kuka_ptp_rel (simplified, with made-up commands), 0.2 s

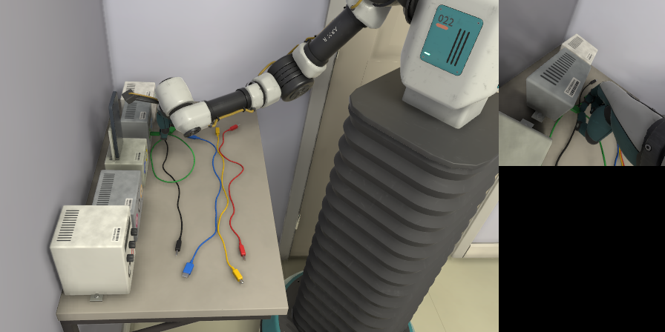R joints 8 30 80 -6 -103 119, 343 -544 38, 9 -6 -99, -59 -81 0, 0, tips 16 37 106, 19 52 108, 7 45 63, -10 43 56, -22 42 51. Torso joints 457. Base. Camera 876 292 786, -55 -52 -65, -73 67 9

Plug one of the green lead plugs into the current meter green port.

PTP_REL {A1 -0.09, A2 0.08, A3 0.05, A4 0.08, A5 0.02, A6 0.03}
SET_thumb({thumb_x -1.4, thumb_y -10.9, thumb_z 4.8})
SET_index({index_x -2.5, index_y 13.8, index_z 5.5})
SET_middle({middle_x 0.0, middle_y -1.2, middle_z 4.0})
SET_ring({ring_x 0.7, ring_y -1.7, ring_z 3.6})
SET_little({little_x 0.6, little_y -2.0, little_z 4.2})
